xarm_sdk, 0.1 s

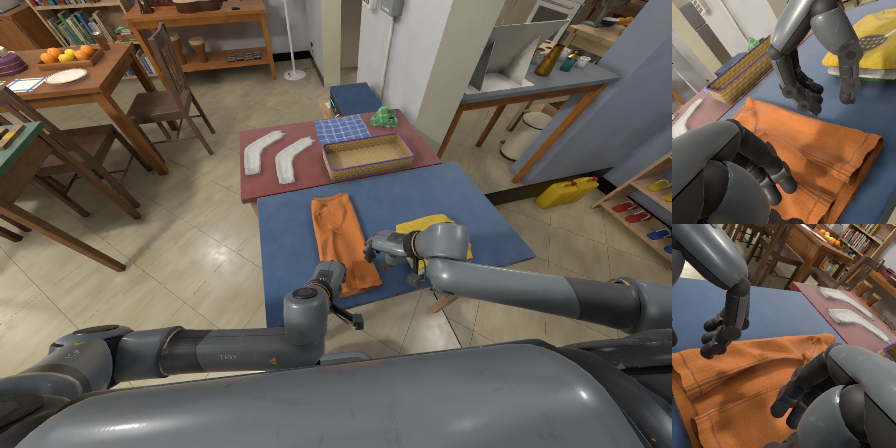R 381 -150 79, -4 8 -100, 75 66 2, 22, tips 17 28 124, 25 66 125, 6 67 125, -14 67 121. L 327 -35 66, 4 -13 -99, -96 27 -7, 22, tips 17 -28 123, 25 -66 125, 6 -66 125, -14 -66 121. Camera 122 -8 649, 57 -6 -82, -10 -99 0
right.set_servo_cartesian([380.6, -150.0, 78.8, 178.7, -4.6, 131.6])
right.set_gripper_position(196)
right.move_thumb(17.1, 27.7, 123.7)
right.move_index(25.2, 65.9, 124.7)
right.move_middle(5.6, 66.7, 124.6)
right.move_ring(-14.3, 66.6, 121.1)
left.set_servo_cartesian([326.6, -34.6, 66.0, -175.7, -6.4, -105.9])
left.set_gripper_position(192)
left.move_thumb(17.1, -28.0, 123.3)
left.move_index(25.3, -66.1, 124.6)
left.move_middle(5.6, -66.2, 124.6)
left.move_ring(-14.3, -66.5, 121.0)

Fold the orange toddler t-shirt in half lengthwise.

right.set_servo_cartesian([365.1, -148.9, 63.9, 177.0, -4.8, 125.7])
right.set_gripper_position(195)
right.move_thumb(17.0, 27.8, 123.7)
right.move_index(25.3, 65.8, 124.8)
right.move_middle(5.6, 67.2, 124.8)
right.move_ring(-14.4, 66.7, 121.1)
left.set_servo_cartesian([326.0, -34.7, 55.8, -175.5, -6.3, -104.3])
left.set_gripper_position(193)
left.move_thumb(17.1, -27.4, 123.7)
left.move_index(25.4, -66.2, 124.6)
left.move_middle(5.6, -66.6, 124.5)
left.move_ring(-14.4, -66.7, 121.1)
